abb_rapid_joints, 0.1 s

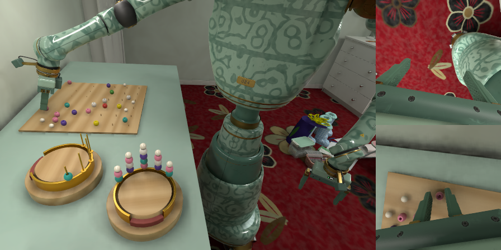R joints 37 56 -39 52 77 -64 38, 485 -619 854, 28 -18 -94, -52 -85 1, 27. L joints -36 35 -15 96 35 -57 37, 88 354 655, -1 1 -100, 0 -100 -1, 110. Torso joints 412. Base. Camera 803 160 1282, -72 -39 -57, -53 85 8
T_ROB_R: MoveAbsJ [37.2,55.9,-39.1,52.3,77.0,-63.6,38.5], vmax, fine, tool0;
T_ROB_R: g_MoveTo 26.9;
T_ROB_L: MoveAbsJ [-35.6,35.1,-15.2,95.8,35.4,-57.1,36.6], vmax, fine, tool0;
T_ROB_L: g_MoveTo 110.0;
Set_torso [412.4];
Set_base [0.0,0.0,0.0];

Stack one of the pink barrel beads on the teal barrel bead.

T_ROB_R: MoveAbsJ [37.4,54.5,-39.2,50.0,76.3,-62.1,37.0], vmax, fine, tool0;
Set_base [0.1,-0.1,0.0];
